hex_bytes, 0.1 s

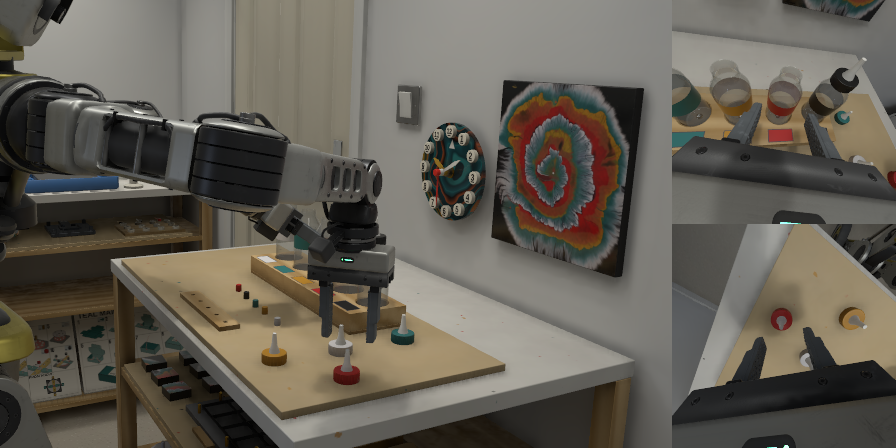R 30 366 1002, 0 100 0, -96 0 27, 53. L -15 312 1287, 79 57 23, 29 0 -96, 61. Base. Camera 448, 1 21 98, 100 -3 0

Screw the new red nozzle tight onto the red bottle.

82C8078138077FE7A28577D97FE81A80080080072A800800800
